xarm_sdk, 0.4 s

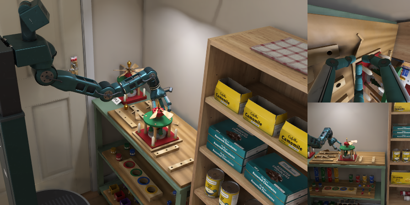R 678 -174 75, 2 -65 -76, -55 -64 53, 19, tips 0 -18 152, 15 9 152, -16 9 152. Base. Camera -422 -1644 1193, 50 71 -50, 83 -55 4
arm.set_servo_cartesian([678.0, -174.0, 75.5, 145.1, -21.5, -26.0])
arm.set_gripper_position(110)
arm.move_thumb(0.0, -17.7, 152.3)
arm.move_index(15.5, 8.9, 152.2)
arm.move_middle(-15.7, 9.1, 152.2)
base.move(0.0, 0.0, 0.0)

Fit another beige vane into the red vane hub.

arm.set_servo_cartesian([683.1, -177.5, 68.4, 150.0, -21.0, -28.3])
arm.set_gripper_position(111)
arm.move_thumb(0.0, -17.9, 152.4)
arm.move_index(15.5, 9.2, 152.0)
arm.move_middle(-15.8, 9.4, 152.0)
